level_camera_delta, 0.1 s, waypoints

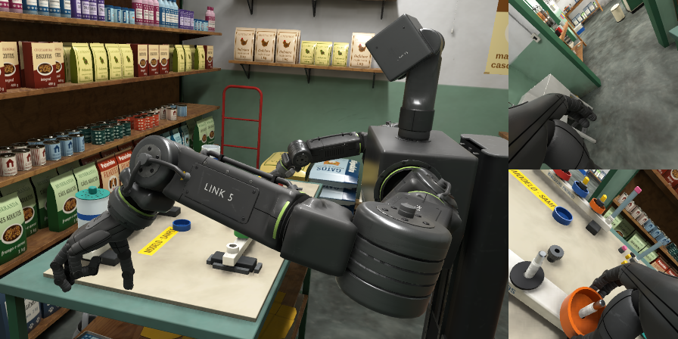R 66 511 1399, 0 100 0, -95 0 32, 53, tips 13 7 104, 20 74 105, 5 73 105, -9 36 47, -18 35 42. L -203 333 553, 0 100 0, 100 0 5, 69, tips 13 2 105, 20 -80 105, 5 -80 105, -8 -33 55, -18 -33 50. Base. Camera 598, 1 28 96, 100 -5 0

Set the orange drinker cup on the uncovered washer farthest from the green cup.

R500500500500501500501t501500500i500500500m500500500r501499501l500500500 L500500500500500500499t500499500i500500500m500500500r500499499l500500500 B500500500
